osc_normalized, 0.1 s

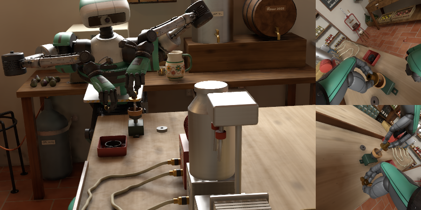R 442 49 73, -1 0 -100, 68 73 -1, 13, tips 16 30 124, 24 59 126, 7 56 125, -10 43 56, -22 42 51. L 542 166 161, 0 -1 -100, -94 35 0, 13, tips 15 -32 124, 24 -60 126, 7 -60 125, -10 -43 56, -22 -41 51. Base. Camera 2283 372 640, -95 -6 -29, -6 100 -4

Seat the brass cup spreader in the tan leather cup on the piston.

[0.000, 0.000, 0.000, 0.000, 0.000, 0.000, 1.00, 0.000, 0.000, 0.000, 0.000, 0.000, 0.000, 0.000, 0.000, 0.000, 0.000, 0.000, 0.000, 0.000, 0.000, 0.000, 0.001, 0.000, -0.003, 0.000, 0.000, 0.000, 1.00, 0.000, 0.000, 0.000, 0.000, 0.000, 0.000, 0.000, 0.000, 0.000, 0.000, 0.000, 0.000, 0.000, 0.000, 0.000, 0.000, 0.000, 0.000]
